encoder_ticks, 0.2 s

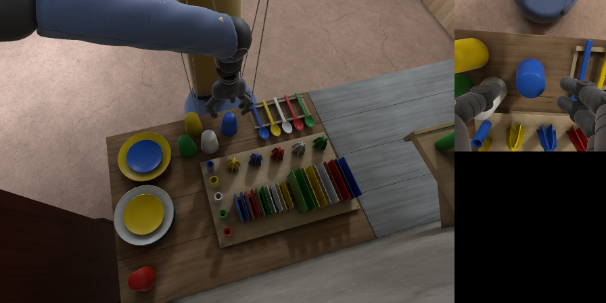R joints 97 31 -127 130 -59 -17 96, 512 -135 129, 1 1 -100, 7 100 1, 82, tips 0 -53 177, 15 51 178, -15 51 178. Torso joints 859. Base. Camera 983 -315 927, -37 14 -92, 33 94 1
3152,2404,604,3525,1373,1860,3142,82,0,-53,177,15,51,178,-15,51,178,859,0,0,2048

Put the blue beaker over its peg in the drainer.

3121,2404,607,3506,1375,1841,3126,61,0,-41,177,15,39,178,-15,39,178,857,0,0,2048
